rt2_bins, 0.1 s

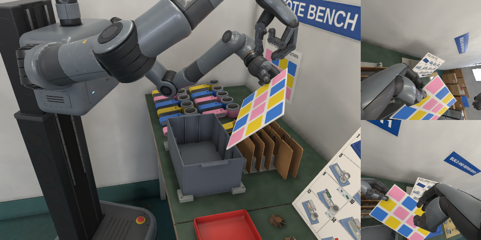R 628 -86 1217, -20 1 -98, 97 -16 -19, 20, tips 18 28 122, 25 64 124, 6 65 123, -13 40 66. L 654 18 1098, -9 -100 -1, -82 7 56, 0, tips 18 -40 123, 24 -54 124, 6 -52 124, -14 -43 56. Base. Camera 565 -767 1403, -19 84 -50, 98 22 -1

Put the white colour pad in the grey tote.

0 130 119 128 127 130 126 196 127 123 129 128 131 129 128 130 129 128 128 128 123 122 131 129 129 125 254 128 128 128 128 128 128 128 128 128 128 128 128 128 128 128
